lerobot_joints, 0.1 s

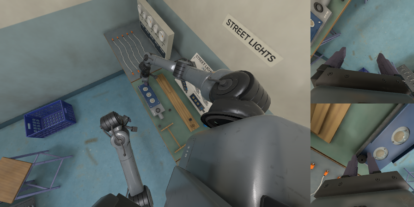R joints 30 38 -23 42 -64 -41 42, 476 -492 856, 0 0 -100, -26 97 0, 31. L joints 14 -7 -45 99 12 -115 34, 388 -53 1056, 0 0 -100, 0 100 0, 94. Torso joints 619. Base. Camera 183 -50 1725, 15 -31 -94, -91 -42 0
{"right_j1.pos": 30.1, "right_j2.pos": 37.7, "right_j3.pos": -22.5, "right_j4.pos": 42.2, "right_j5.pos": -63.9, "right_j6.pos": -40.6, "right_j7.pos": 41.9, "right_grip.pos": 33, "left_j1.pos": 14.1, "left_j2.pos": -7.1, "left_j3.pos": -44.5, "left_j4.pos": 99.4, "left_j5.pos": 11.7, "left_j6.pos": -114.9, "left_j7.pos": 34.1, "left_grip.pos": 100, "t1.pos": 618.8, "forward.pos": 0.0, "left.pos": 0.0, "turn_left.pos": 0.0}

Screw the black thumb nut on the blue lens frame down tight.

{"right_j1.pos": 32.7, "right_j2.pos": 39.4, "right_j3.pos": -30.6, "right_j4.pos": 41.8, "right_j5.pos": -64.1, "right_j6.pos": -35.1, "right_j7.pos": 19.3, "right_grip.pos": 33, "left_j1.pos": 14.1, "left_j2.pos": -7.1, "left_j3.pos": -44.5, "left_j4.pos": 99.4, "left_j5.pos": 11.7, "left_j6.pos": -114.9, "left_j7.pos": 34.1, "left_grip.pos": 100, "t1.pos": 618.8, "forward.pos": 0.1, "left.pos": 0.0, "turn_left.pos": 0.0}
